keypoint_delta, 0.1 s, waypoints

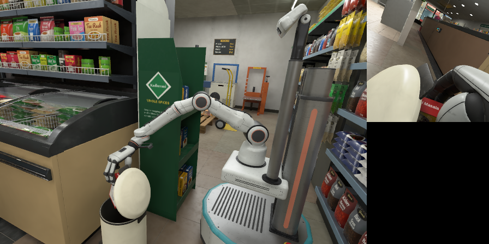R -327 600 870, -9 95 -30, -66 -28 -69, 31, tips 22 39 176, 33 93 177, 8 90 177, -14 61 79, -31 60 72. Camera 1093, 1 28 96, 100 -5 0

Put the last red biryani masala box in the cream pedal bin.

R508562496514492481542501495t503526492i498489497m500488495r500500500l501500501
